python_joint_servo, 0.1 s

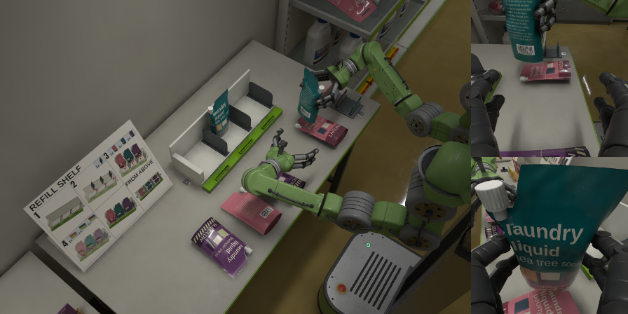R joints 20 -11 62 58 106 -114 57, 575 -129 1002, 38 85 -36, 91 -41 0, 76, tips 18 -47 147, 18 45 147, -18 46 147, -18 -45 147. L joints 14 -10 74 29 121 -133 46, 511 68 964, -1 -95 -31, -100 1 0, 124, tips 19 70 147, 18 -70 146, -18 -70 147, -18 70 146. Torso joints 687. Base. Camera 147 899 2195, 34 -45 -83, -80 -60 0
right.servo_j([0.352, -0.195, 1.084, 1.010, 1.853, -1.985, 0.988])
right.gripper.move(0.076)
right.move_thumb(0.018, -0.047, 0.147)
right.move_index(0.018, 0.045, 0.147)
right.move_middle(-0.018, 0.046, 0.147)
right.move_ring(-0.018, -0.045, 0.147)
left.servo_j([0.248, -0.175, 1.289, 0.500, 2.108, -2.313, 0.809])
left.gripper.move(0.124)
left.move_thumb(0.019, 0.070, 0.147)
left.move_index(0.018, -0.070, 0.146)
left.move_middle(-0.018, -0.070, 0.147)
left.move_ring(-0.018, 0.070, 0.146)
torso.move(0.687)
base.move(0.000, 0.000, 0.000)

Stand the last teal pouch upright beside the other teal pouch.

right.servo_j([0.372, -0.201, 1.089, 1.034, 1.798, -1.923, 0.992])
right.gripper.move(0.061)
right.move_thumb(0.019, -0.043, 0.147)
right.move_index(0.018, 0.040, 0.147)
right.move_middle(-0.018, 0.041, 0.147)
right.move_ring(-0.018, -0.041, 0.147)
left.servo_j([0.249, -0.176, 1.289, 0.500, 2.110, -2.314, 0.809])
left.gripper.move(0.125)
left.move_thumb(0.019, 0.070, 0.146)
